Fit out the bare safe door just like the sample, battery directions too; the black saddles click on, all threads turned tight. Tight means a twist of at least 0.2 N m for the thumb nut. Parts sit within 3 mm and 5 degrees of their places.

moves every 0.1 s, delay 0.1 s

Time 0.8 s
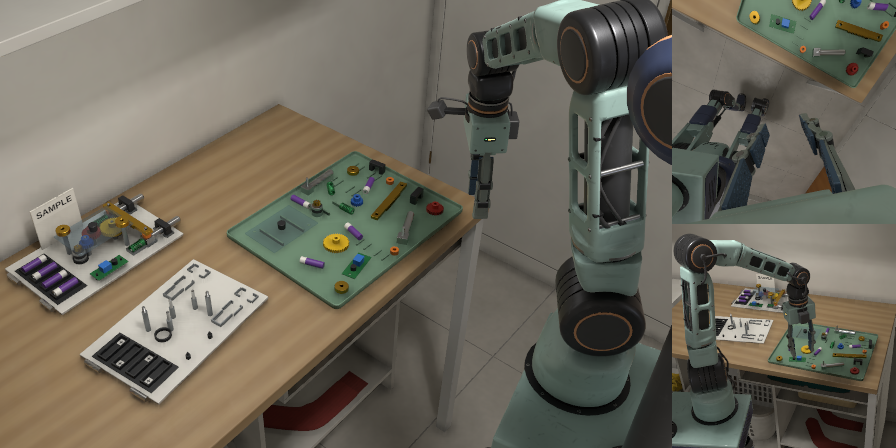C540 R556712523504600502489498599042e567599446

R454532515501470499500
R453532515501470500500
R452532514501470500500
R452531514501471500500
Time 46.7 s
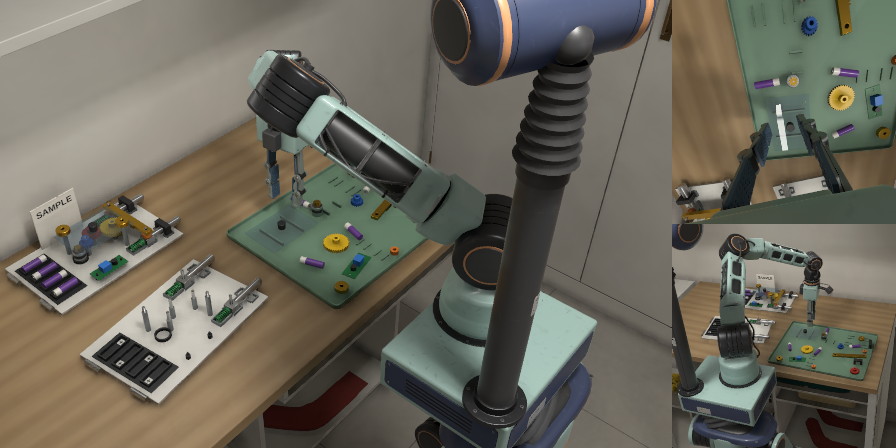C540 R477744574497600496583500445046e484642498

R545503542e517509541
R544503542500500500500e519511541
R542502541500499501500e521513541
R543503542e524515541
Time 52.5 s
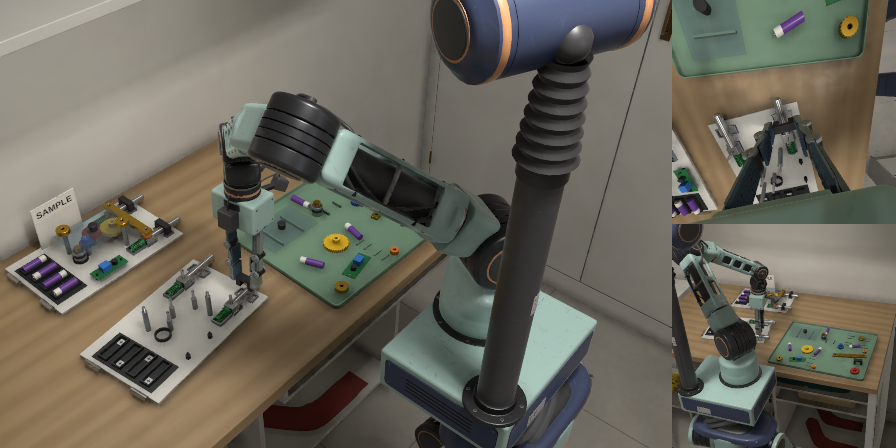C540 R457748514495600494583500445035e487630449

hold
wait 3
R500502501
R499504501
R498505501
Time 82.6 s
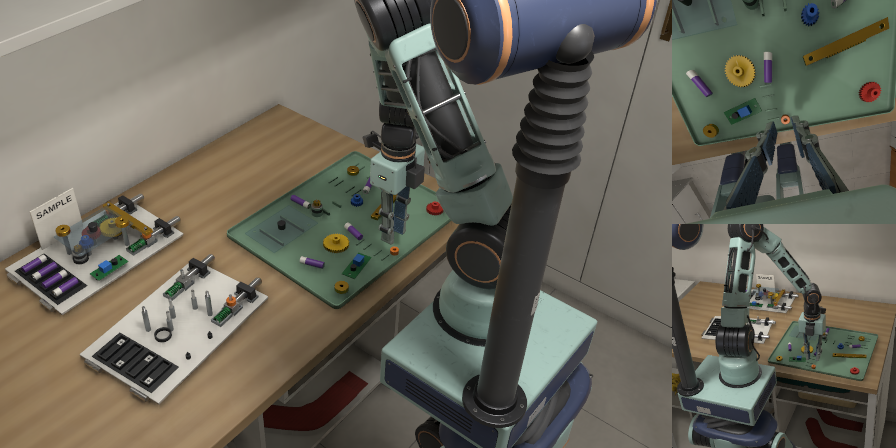C540 R527749547500600500562500579028e519609495

R504516499
R502518499
R500515500
R500512500
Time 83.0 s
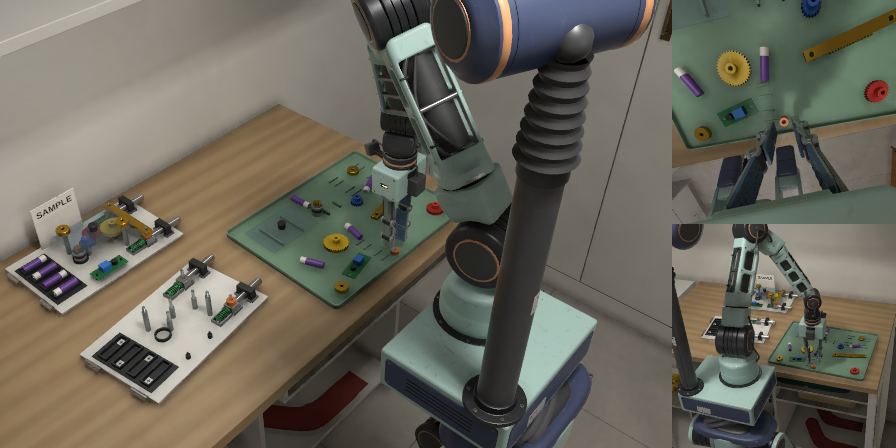C540 R528755547500600499562501579028e517612501

R500508500e496505506
R500504500e497503503
Re500501501
hold
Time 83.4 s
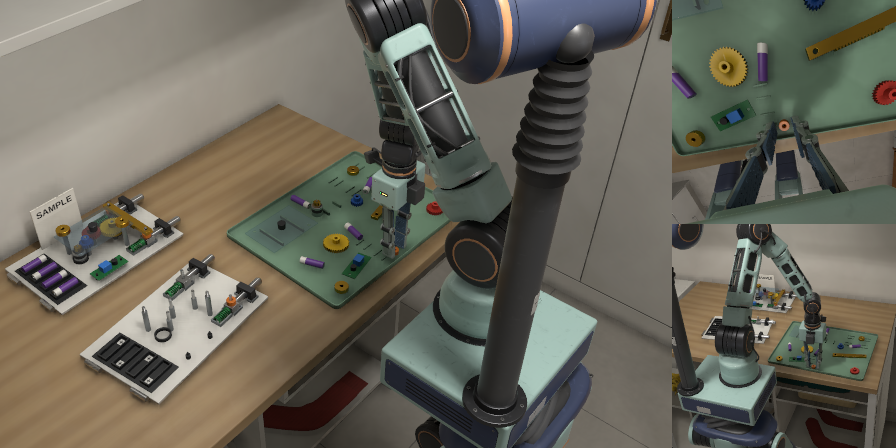C540 R528758547500600500562500579028e516613502

hold
R500500500500500500481
hold
hold
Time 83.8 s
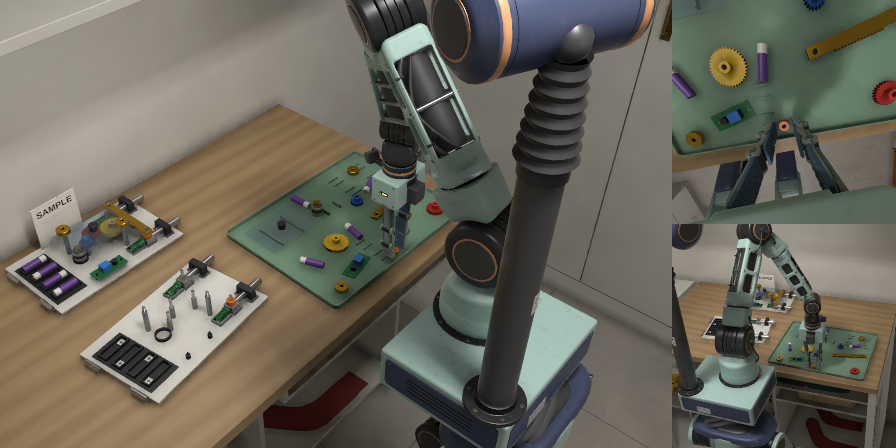C540 R528758547500600500562501579021e516613502

hold
hold
hold
R500498500
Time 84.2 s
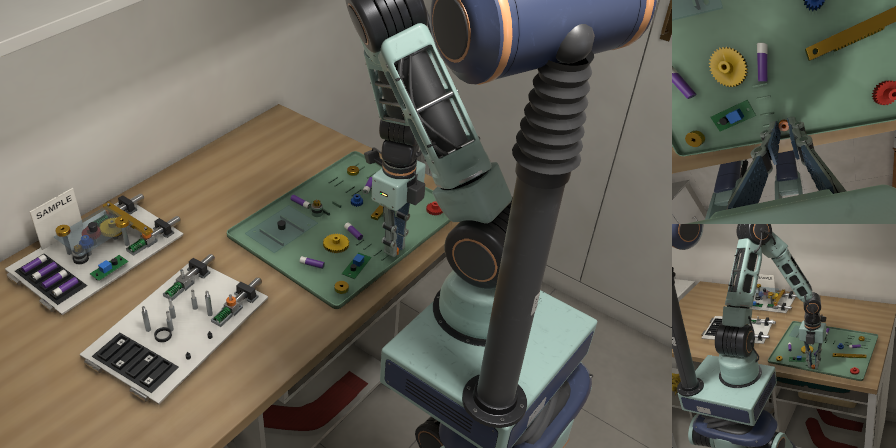C540 R528758547500600500562501579017e516613502

R499490500
R494482498
R474477494
R453478490500499500500
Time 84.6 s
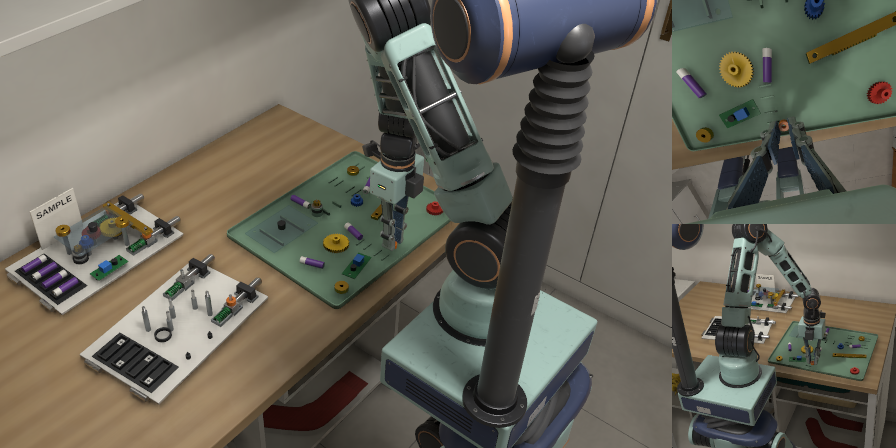C540 R523751546499600500562501579017e517610495

R440483486
R438490485500499500500e479504471
R437494486
R436495485500499501500
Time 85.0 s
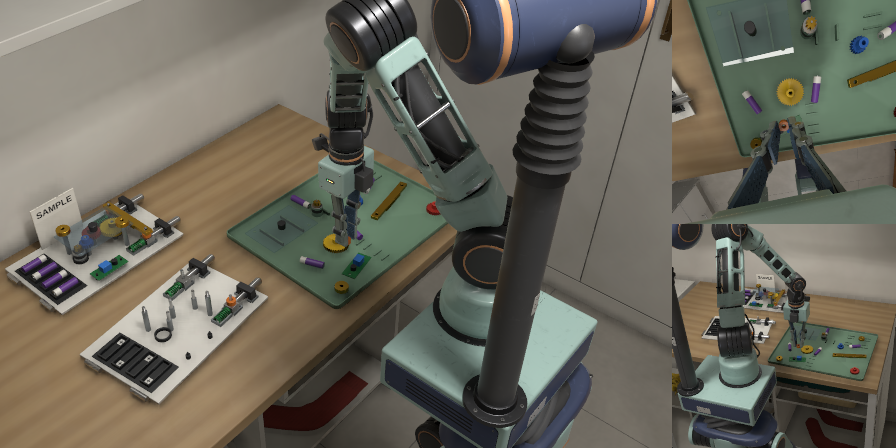C540 R496745539500600500561500579017e508611481

R436495485
R437494485
R435494485500499501500e479515483
R436494485e477517484
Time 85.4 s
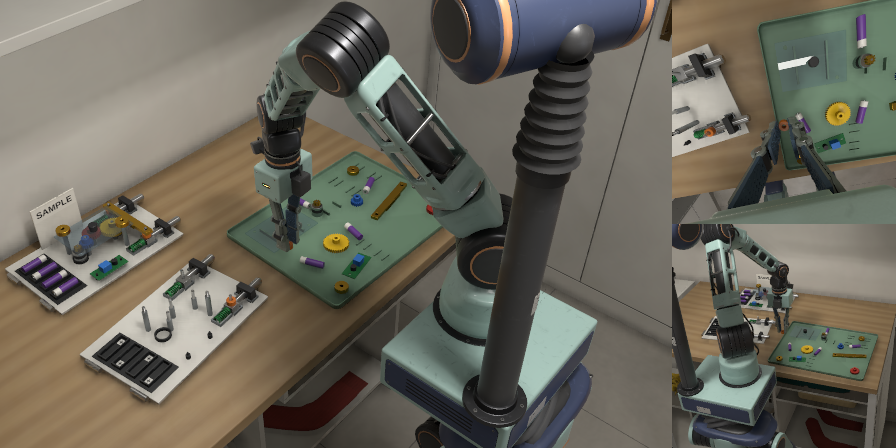C540 R468743532500600500560500580017e499616473

R437495485500499501500e478518488
R435495486e478521491
R435497485500499501500e477524493
R439500485e478526495
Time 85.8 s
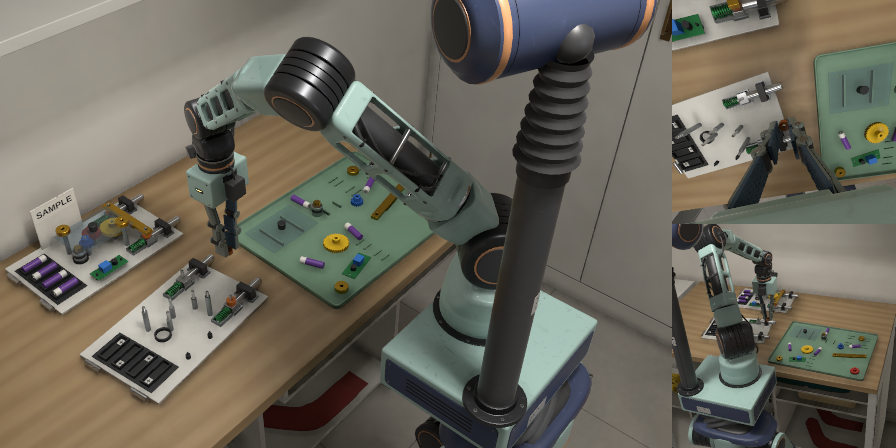C540 R440741525501600499559500581017e488626468

R455507490e482523499
R473511494e487517501
R488508498
R497503500500499501500
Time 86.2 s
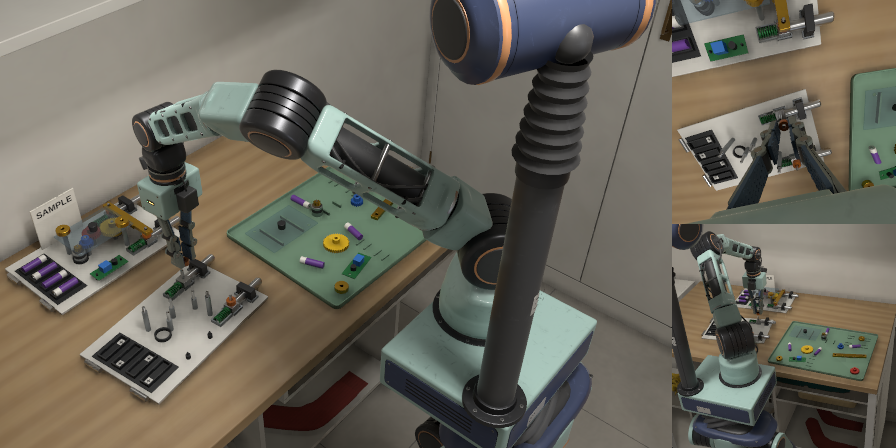C540 R426744521500600499558500581017e482634467

hold
hold
hold
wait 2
R499501501
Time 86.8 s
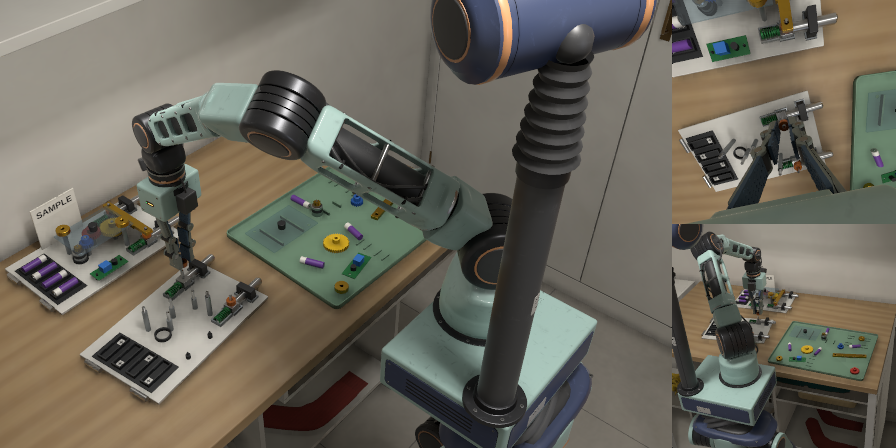C540 R426744522500600499558501582017e482634467

R498503500
R498504500
R498505500
R499505500
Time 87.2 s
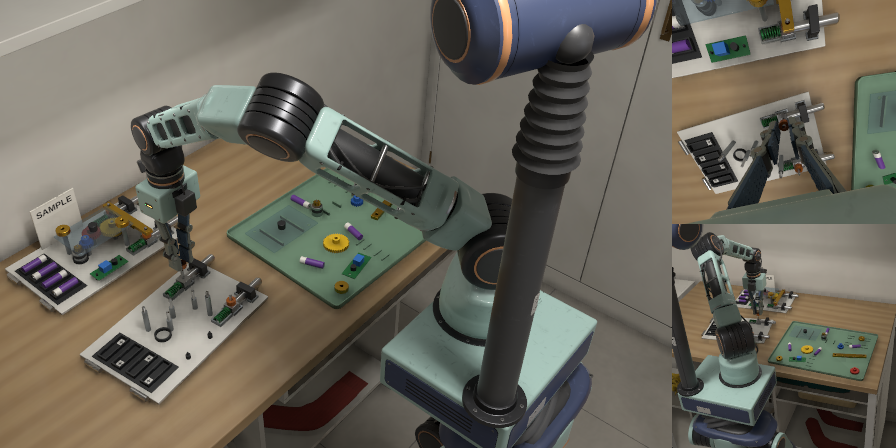C540 R425746522500600499558501582017e481635468

R499505500
R499505499
R500505500
R500505500
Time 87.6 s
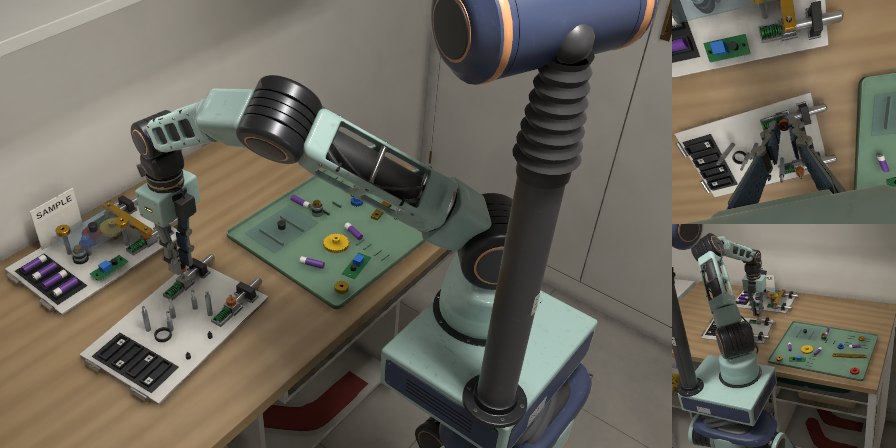C540 R425748522500600499558501582017e481636468

R500505500
R500506500
R500506500
R500505501
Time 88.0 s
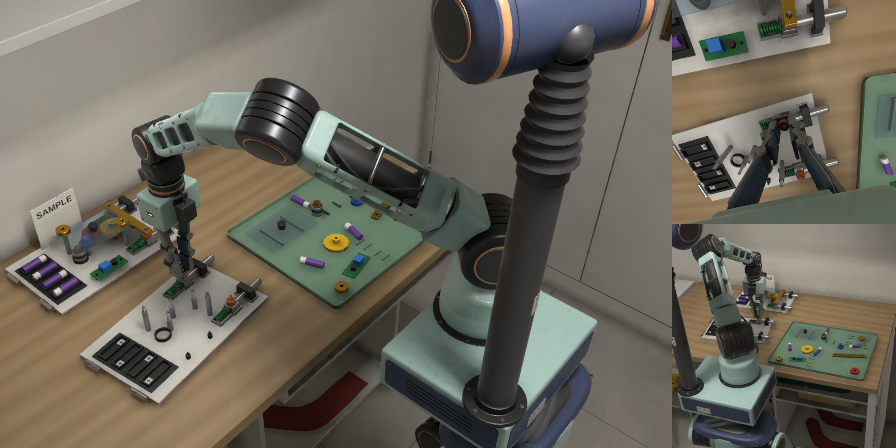C540 R425750521500600499558501582017e480637468

R500504501
R500505500
R500505500
R500504500
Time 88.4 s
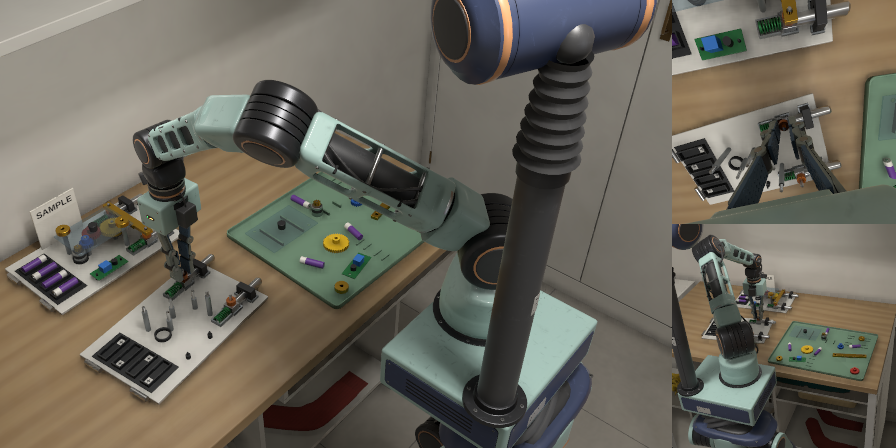C540 R425752521500600499558501582017e479638469

hold
hold
R500500500
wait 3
R500500500500500500510
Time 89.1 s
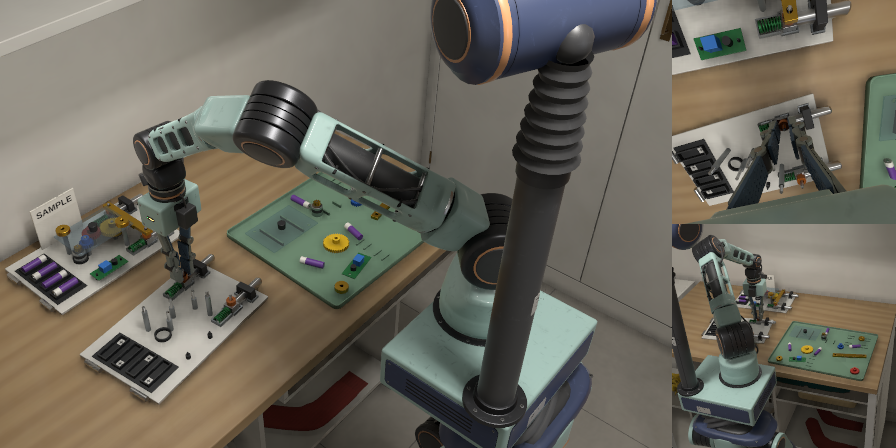C540 R425752521500600499558501582017e480638469

hold
hold
hold
R500497500
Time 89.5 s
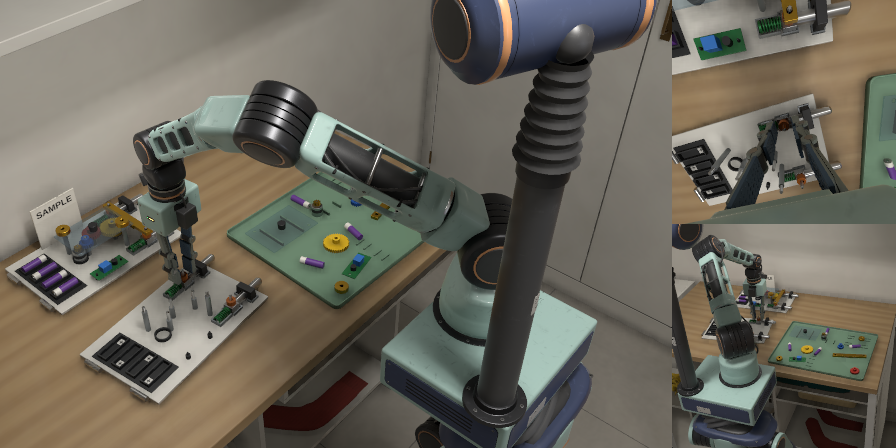C540 R425752521500600499558501582027e480638469

R500490500
R505482504499498499500
R517476512499492499500
R531478521500486499500
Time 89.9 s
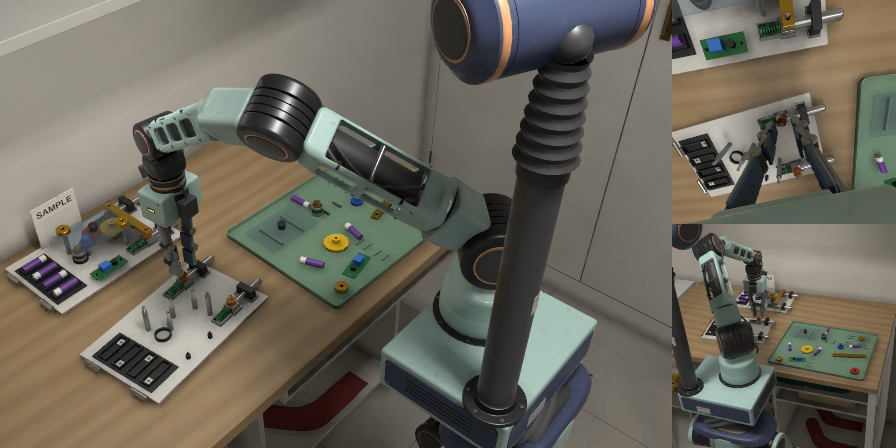C540 R428745524501600499553501585027e483634470

R543487527500481499500
R549496531500477498500e518481517
R550501532500476498500e516485519
R552503533501476498500e518486522
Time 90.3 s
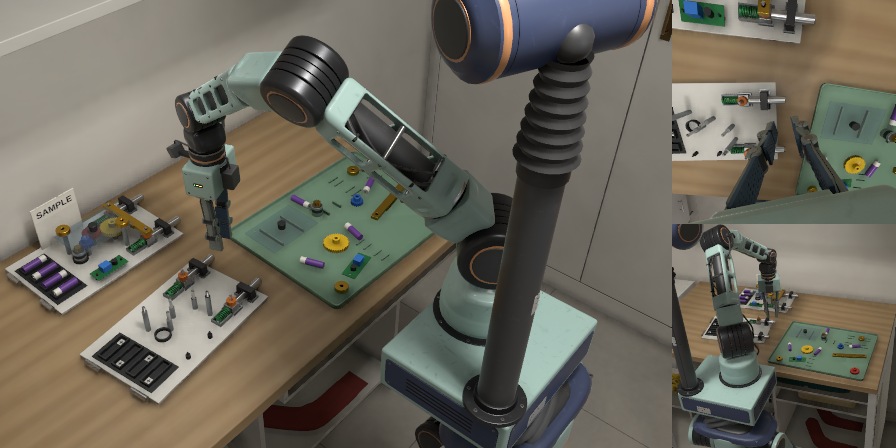C540 R449742537502600500523500597027e491624478

R552503533501476498500e519488523
R552503533500475498500e519489524
R550503533500476499500e519491525
R550503533500476499500
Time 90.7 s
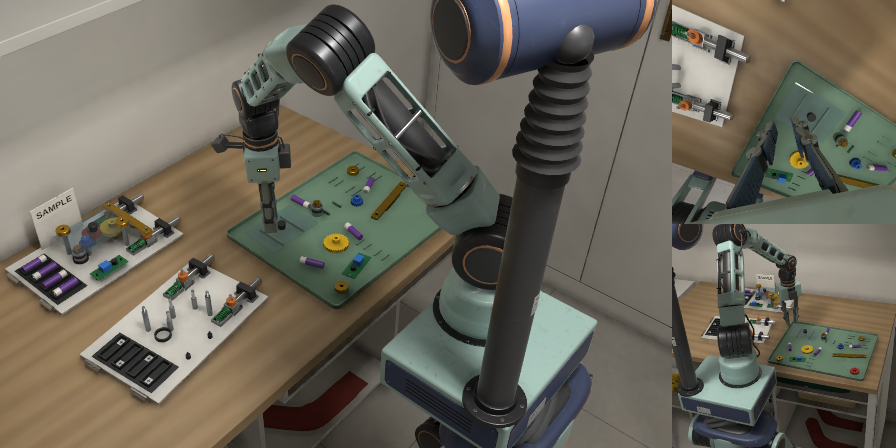C540 R471743552503600502486499599027e500619489

R551503533500476498500
R551502533500476498500
R551502532500476499500
R550503532500476499500e522498525
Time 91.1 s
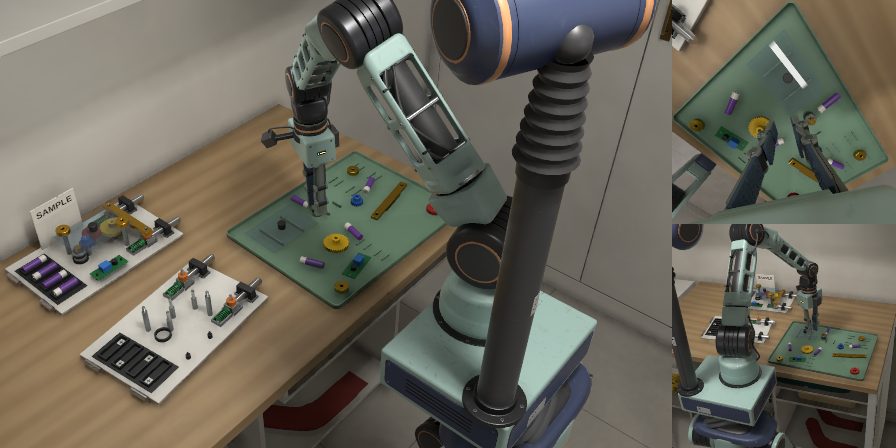C540 R494745567504600503452499588027e510617501

R552503533500476499500e523500526
R551504534500476499500e525502527
R551504534500475499500e528504528
R544506529500478499500e525505525
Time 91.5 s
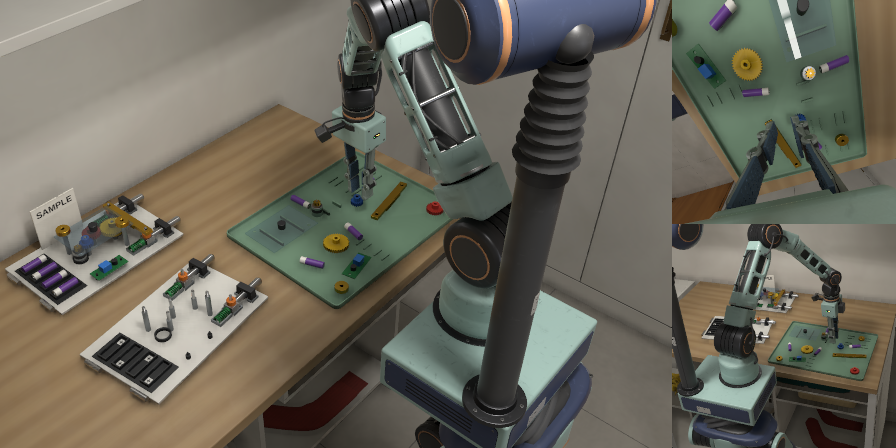C540 R517746582503600504423500564027e522618514

R533508521500485499500e518506519
R520508512500491500500e510506513
R508504505e504502505
R502501501501499500500
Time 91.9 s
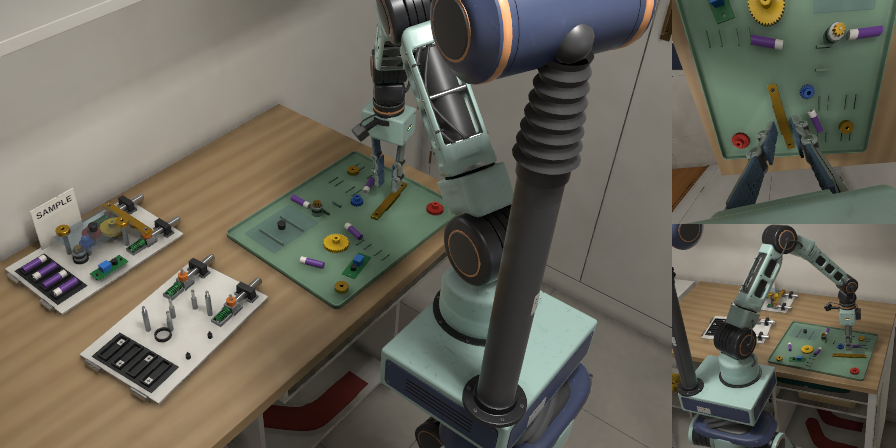C540 R527749589502600505414500551027e527620520

hold
hold
hold
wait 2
R501508499
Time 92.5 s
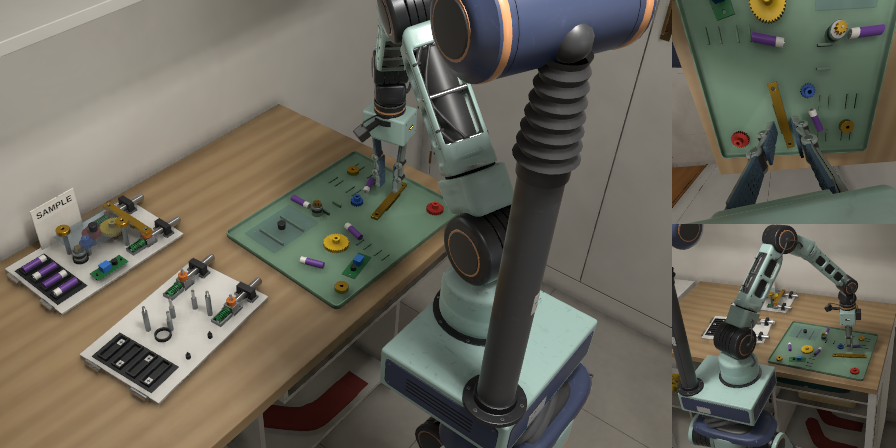C540 R527749589503600505414500551027e527620520

R502516499500500499500
R501519499
R500517500
R501513500
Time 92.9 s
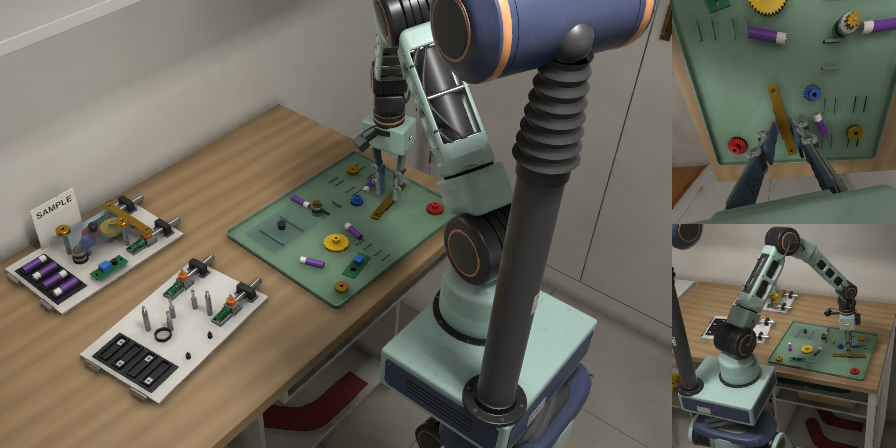C540 R527757588504600505414501551027e526624524

R500508500
hold
R500501500
hold
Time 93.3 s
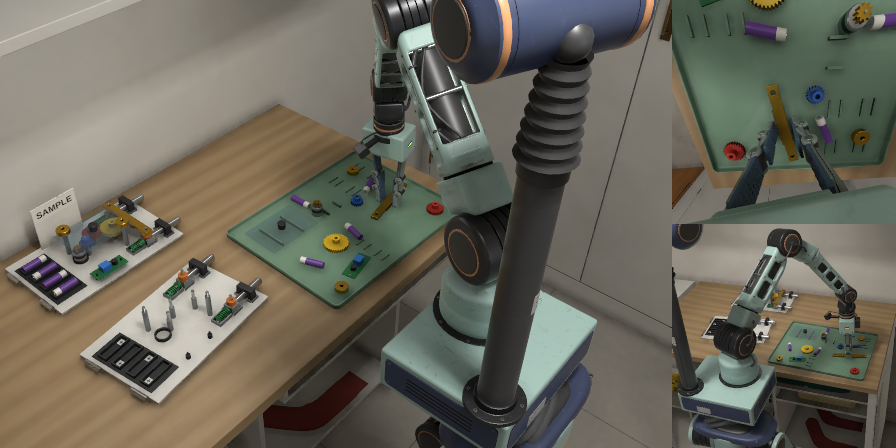C540 R527759588504600505414500551027e526625525

hold
R500500500500500500482
hold
hold
hold
